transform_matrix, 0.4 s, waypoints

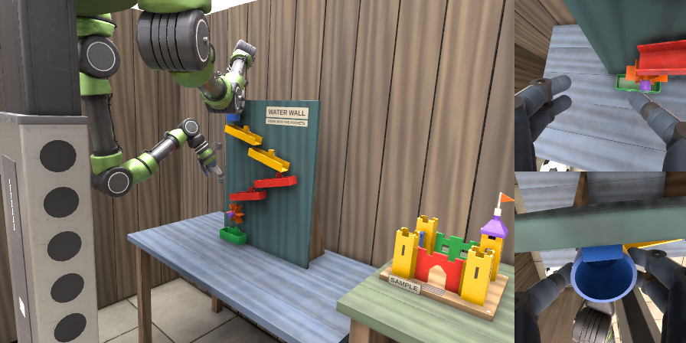R 630 208 586, 1 -3 -100, 2 -100 3, 46, tips 0 -30 144, 12 34 146, -12 31 146. L 560 232 309, 56 27 -78, 5 -95 -30, 59, tips 0 39 145, 12 -38 147, -12 -38 147. Base. Camera -308 -829 588, 72 67 -18, 69 -72 4
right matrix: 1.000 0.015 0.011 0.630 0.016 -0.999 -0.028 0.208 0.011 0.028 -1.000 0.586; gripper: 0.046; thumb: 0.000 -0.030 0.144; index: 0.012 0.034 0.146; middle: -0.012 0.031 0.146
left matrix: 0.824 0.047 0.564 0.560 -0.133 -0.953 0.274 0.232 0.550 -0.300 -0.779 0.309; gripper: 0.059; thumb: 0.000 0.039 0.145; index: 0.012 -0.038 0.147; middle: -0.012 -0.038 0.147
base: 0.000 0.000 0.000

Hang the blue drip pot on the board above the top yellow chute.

right matrix: 1.000 0.015 0.014 0.627 0.016 -1.000 -0.025 0.207 0.013 0.026 -1.000 0.602; gripper: 0.031; thumb: 0.000 0.000 0.132; index: 0.012 0.007 0.139; middle: -0.012 0.006 0.138
left matrix: 0.824 0.047 0.565 0.559 -0.134 -0.952 0.275 0.231 0.551 -0.302 -0.778 0.309; gripper: 0.060
